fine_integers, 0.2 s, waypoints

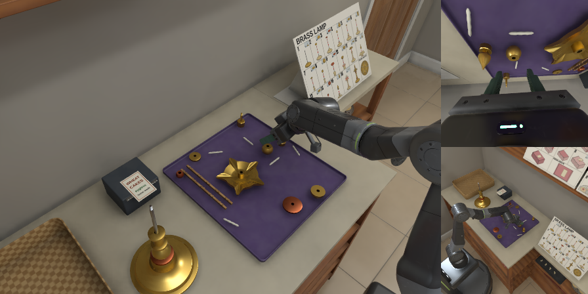R 626 -219 79, 62 -2 -79, 4 100 0, 53. Base. Camera 265 489 835, 43 -54 -72, -78 -63 1
62595,-21875,7876,503,24779,-136,5294,0,0,0

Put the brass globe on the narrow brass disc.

62608,-21808,4882,487,24782,-111,5294,-14,-36,-8
